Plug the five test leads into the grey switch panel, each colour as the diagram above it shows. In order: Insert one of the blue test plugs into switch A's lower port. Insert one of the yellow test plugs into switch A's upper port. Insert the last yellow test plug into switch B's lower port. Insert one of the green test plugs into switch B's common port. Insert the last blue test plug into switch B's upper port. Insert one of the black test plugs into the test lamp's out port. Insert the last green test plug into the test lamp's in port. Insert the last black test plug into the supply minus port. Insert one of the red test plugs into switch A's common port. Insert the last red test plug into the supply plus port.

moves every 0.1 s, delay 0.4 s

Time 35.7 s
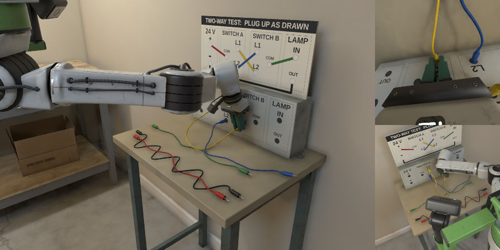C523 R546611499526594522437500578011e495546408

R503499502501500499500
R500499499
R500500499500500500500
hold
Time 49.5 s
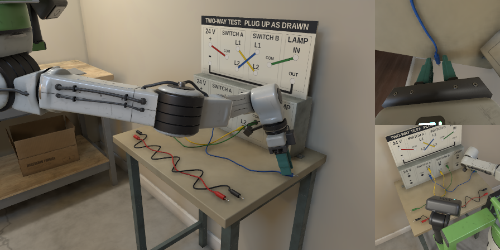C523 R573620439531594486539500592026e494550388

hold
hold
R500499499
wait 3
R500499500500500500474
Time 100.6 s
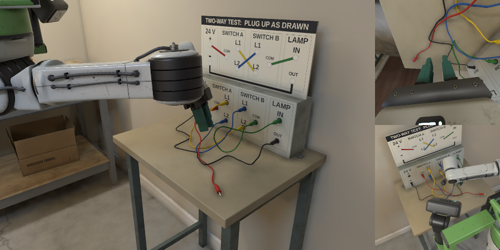C523 R513593457530594482554499584025e494532384

R505522468499522500500
R509530479499519500500
R510531487500515500500
R508523493500510500500
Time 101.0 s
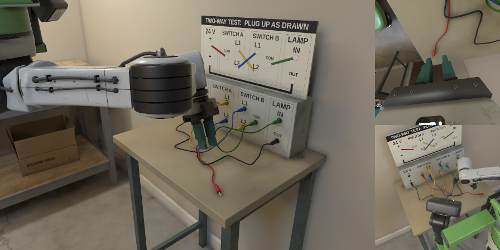C523 R513597434520594472582499557025e489531367

R505514496500506500500
R502507499
hold
hold
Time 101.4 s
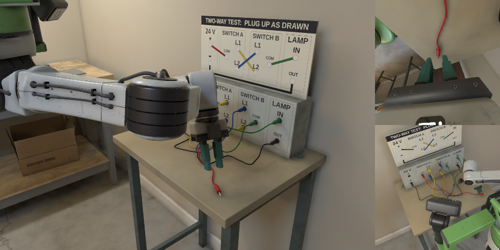C523 R517609425512594468594500534025e487539362

hold
hold
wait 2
R502510496500505500500e499503498
R503520491500509500500e498510497
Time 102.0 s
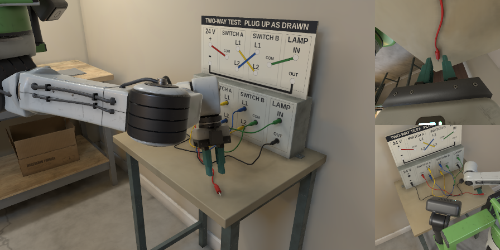C523 R517612425510594467595500531025e487542362

R503522491500508500500e498513498
R502518493500505500500
R501511496
R500505498
hold
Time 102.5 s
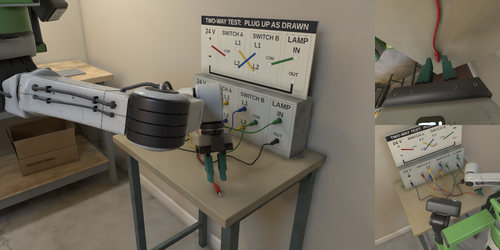C523 R518618422508594467597500523025e487544362

R500500500
hold
hold
R500500500500500500474
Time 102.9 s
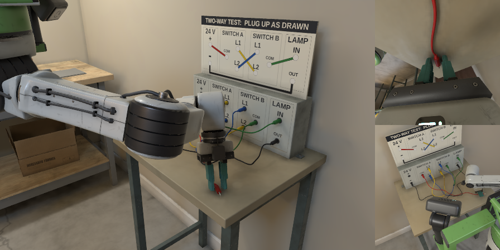C523 R519622421507594466598500520025e486547362

hold
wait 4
R499493503500497500500
R499481508500492500500
R499472516500487500500
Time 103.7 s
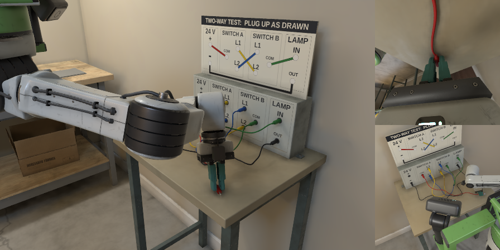C523 R519622421507594466598500520012e486547362

R498468526500482500500e507479513
R497467535500478500500e510476519
R497468541500476500500e510479524
R496471545500475500500e510482529
